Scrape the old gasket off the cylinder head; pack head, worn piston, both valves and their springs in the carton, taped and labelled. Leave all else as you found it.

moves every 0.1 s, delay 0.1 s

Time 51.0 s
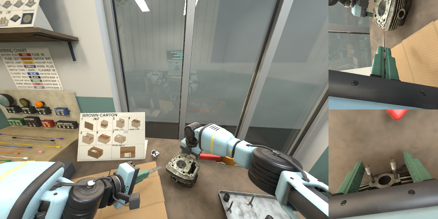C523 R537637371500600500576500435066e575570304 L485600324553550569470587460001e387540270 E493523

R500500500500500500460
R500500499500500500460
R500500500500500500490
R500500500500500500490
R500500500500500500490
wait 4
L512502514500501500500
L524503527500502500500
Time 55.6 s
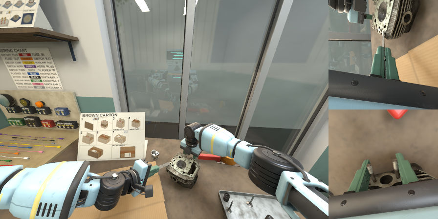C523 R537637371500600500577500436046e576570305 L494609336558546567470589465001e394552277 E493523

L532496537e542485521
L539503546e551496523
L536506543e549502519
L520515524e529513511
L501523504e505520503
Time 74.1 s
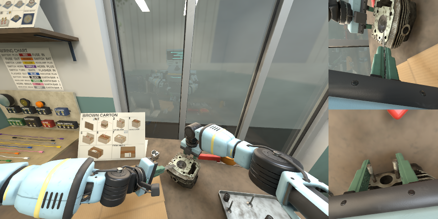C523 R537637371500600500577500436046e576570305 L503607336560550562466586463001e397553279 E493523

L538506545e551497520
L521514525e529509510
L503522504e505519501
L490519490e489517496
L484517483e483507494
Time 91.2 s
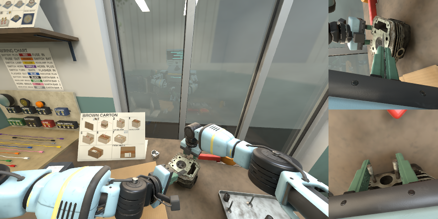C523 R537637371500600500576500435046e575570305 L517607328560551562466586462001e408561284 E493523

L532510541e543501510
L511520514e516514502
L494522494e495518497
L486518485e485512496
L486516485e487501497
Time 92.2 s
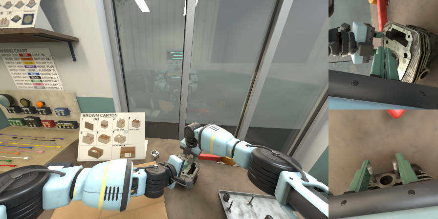C523 R537637371500600500576500435046e575570305 L528610342562545564470590467001e421568287 E493523

L496516495e504486503
L486516482e491488500
L470516462e471491493
L458515449e458493487
L456515446e457493484
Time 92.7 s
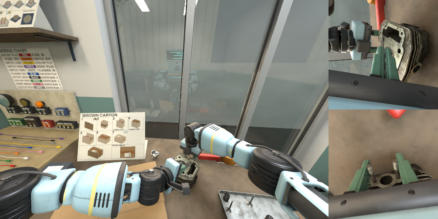C523 R537637371500600500576500435046e575570305 L523610335562544565470590467001e413569285 E493523

L467505458e470484489
L483489478e487470499
L507486508e512468511
L532493539e538478520
L546502555e553489522
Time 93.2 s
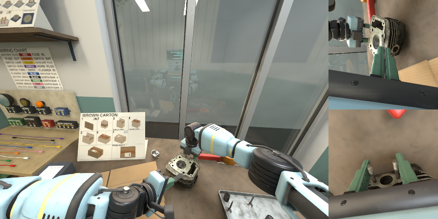C523 R537637371500600500576500435046e575570305 L512606322560550563467587463001e402562281 E493523

L548505558e559494519
L535510543e545501511
L513519517e518514502
L495522496e496518497
L486516486e485512496
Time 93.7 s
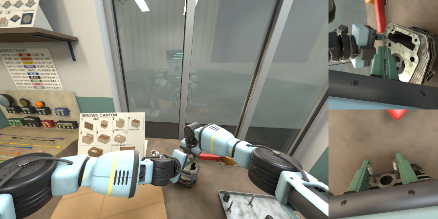C523 R537637370500600500576500435046e575570304 L531609345560552561465586462001e426561289 E493523

L477515474e474505494
L464515457e461501490
L456516447e454500485
L456516445e456497483
L466507457e467489487
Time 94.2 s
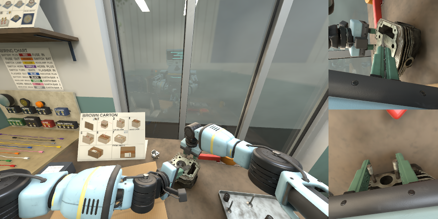C523 R538637371500600500576500435046e575570305 L519609331562545564469589466001e409568283 E493523

L481491476e484475497
L504486505e510469510
L530492537e534479519
L544501554e552489522
L547505558e557493519
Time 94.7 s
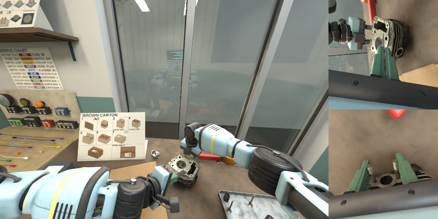C523 R537637371500600500576500435046e575570305 L516606327560551562466586462001e407562283 E493523

L536509545e547500512
L515518519e521511503
L497522498e498518497
L487517488e485513495
L478515476e476506494
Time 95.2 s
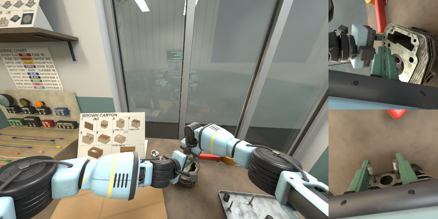C523 R537637371500600500576500435046e575570305 L531610345560550562466587463001e425564288 E493523

L465514459e462501490
L457516447e455499486
L456516446e456497484
L464508455e465489487
L479493474e482476496
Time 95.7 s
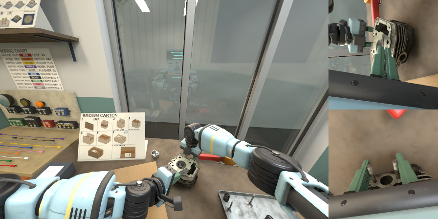C523 R537637371500600500576500435046e575570305 L515610326562545564470589467001e405570281 E493523

L501486500e506470508
L528491528e531479518
L545501545e550489522
L549505551e558493520
L538509541e546500512
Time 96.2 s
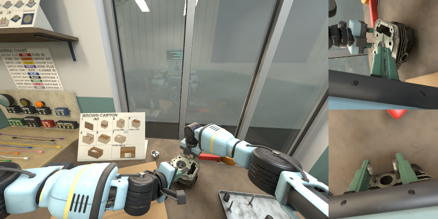C523 R537637371500600500576500435046e575570305 L521606331560552562466586462001e412562285 E493523

L516519517e521513503
L499523495e499518497
L492521479e490515496
L487518469e485507496
L478516461e476502494
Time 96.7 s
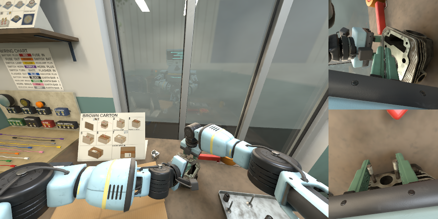C523 R538637371500600500576500435046e575570305 L531609339561547564468588466001e422568287 E493523

L469516458e470497492
L466515457e469496490
L474499465e474490492
L484490475e485480498
L499486499e501472506
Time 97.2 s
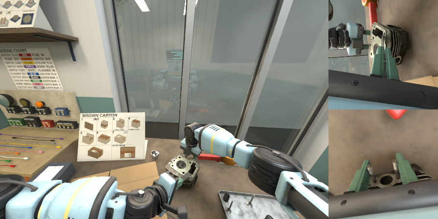C523 R537637371500600500576500435046e575570305 L518609321561546565469589466001e407570282 E493523

L519490530e521478512
L531501548e535488514
L534505554e541492513
L526509543e535499509
L510519519e515511502
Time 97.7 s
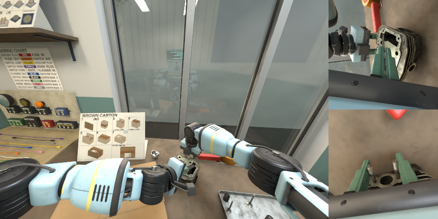C523 R537637371500600500576500435046e575570304 L528607336559552561465585461001e420562287 E493523

L497523495e498517497
L492521480e490514496
L487518469e484507495
L478516461e476502494
L469516458e470498492
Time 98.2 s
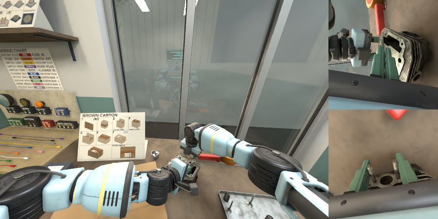C523 R537637371500600500576500435046e575570305 L530609335562546564469589466001e420569286 E493523

L466516458e469497490
L474499465e473491491
L484490475e483482497
L498486498e501473506
L519490530e522476513
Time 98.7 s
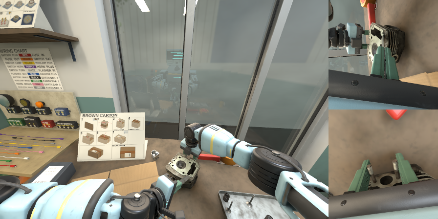C523 R538637371500600500576500435046e575570305 L517608319560548563468588464001e406569282 E493523

L531501548e537487515
L534505554e541493513
L526510543e536499509
L510519519e516510502
L497522495e497518497
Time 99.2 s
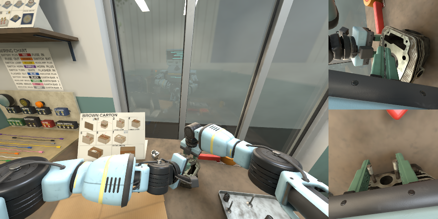C523 R537637371500600500576500435046e575570304 L531608340559552561465585461001e424562288 E493523

L492521479e490515496
L493518476e492506497
L496516484e497498500
L496515492e501493502
Le502491502
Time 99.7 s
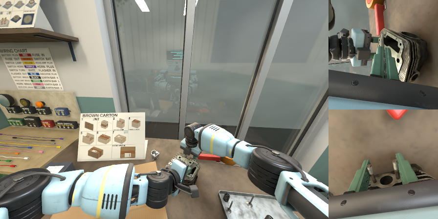C523 R537637371500600500576500435046e575570305 L530609336561545565470589466001e421570287 E493523

Le503490502
Le503490503
Le503491503
Le502492502
Le503490502
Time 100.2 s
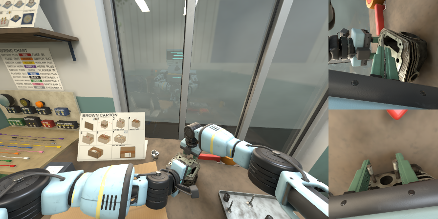C523 R537637371500600500576500435046e575570305 L530609335562545565470589466001e421570286 E493523

L492515488e496490501
L480515473e482493497
L470516461e471495493
L466515457e469494491
L472508464e475490493
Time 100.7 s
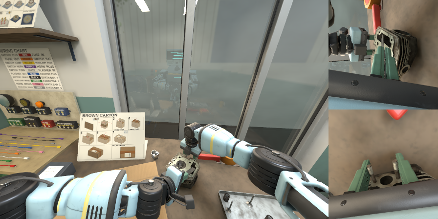C523 R537637371500600500576500435046e575570305 L524609327562545564470589467001e413572284 E493523

L483493479e487478499
L500486502e503472507
L519490530e523477513
L531501549e536488515
L534505555e542492514
